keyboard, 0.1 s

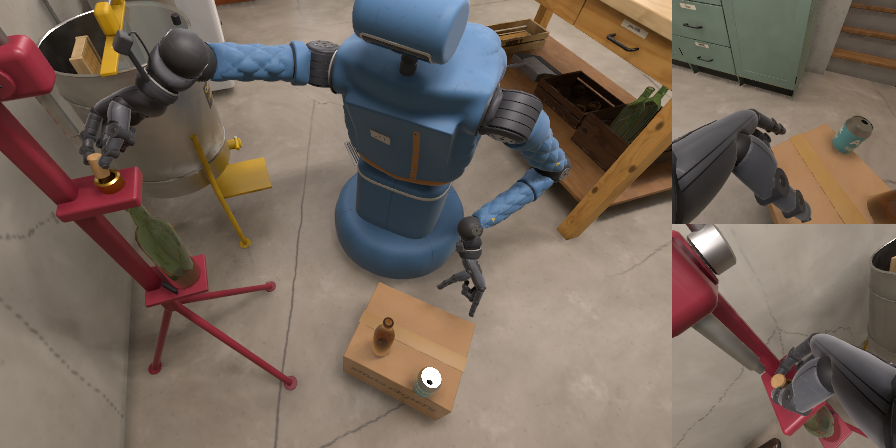R -391 394 423, -25 50 -83, -87 25 42, 6, tips 18 32 123, 25 63 124, 6 45 63, -14 43 56. L 362 993 438, -51 77 -39, -76 -19 62, 70, tips 17 13 122, 29 -104 124, 6 -44 75, -13 -40 66. Camera 1353, -1 81 59, 100 1 0

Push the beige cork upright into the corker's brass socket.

R> f1 x6
